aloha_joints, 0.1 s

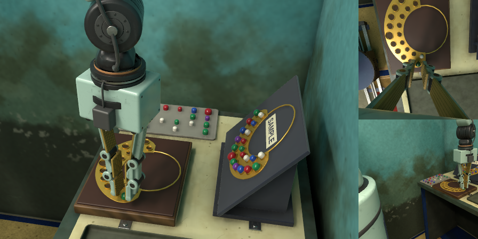R joints -11 55 109 0 16 -65, 749 139 66, 0 0 -100, 97 -26 0, 19. Torso joints 228. Camera 933 -467 639, -11 83 -55, 99 15 3
[-0.191, 0.959, 1.899, 0.008, 0.285, -1.128, 0.11, 0.228]

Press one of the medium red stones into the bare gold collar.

[-0.227, 0.941, 1.885, 0.008, 0.318, -1.091, 0.13, 0.228]
